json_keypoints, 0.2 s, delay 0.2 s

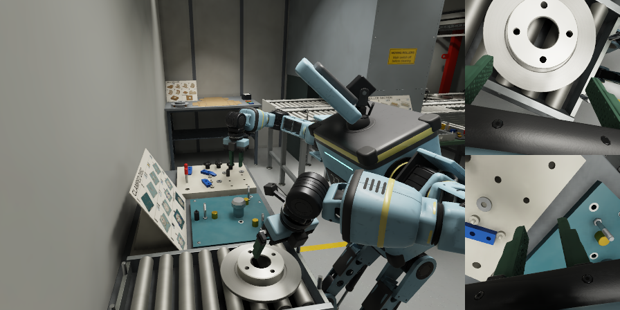R 412 -419 125, 0 0 -100, -75 67 0, 36. L 461 251 169, 9 -45 -89, -98 -20 0, 110. Base. Camera 692 805 622, -20 -92 -34, -98 21 -1
{"right": {"points": [411.9, -419.1, 245.4, 432.7, -437.3, 125.3, 390.9, -400.1, 125.4]}, "left": {"points": [450.3, 304.6, 275.8, 397.2, 238.1, 169.1, 524.5, 264.0, 168.7]}, "base": [0.0, 0.0, 0.000]}

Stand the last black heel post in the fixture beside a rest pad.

{"right": {"points": [419.8, -512.1, 243.8, 438.5, -533.4, 123.9, 401.7, -491.3, 123.7]}, "base": [-0.1, 0.0, 0.000]}
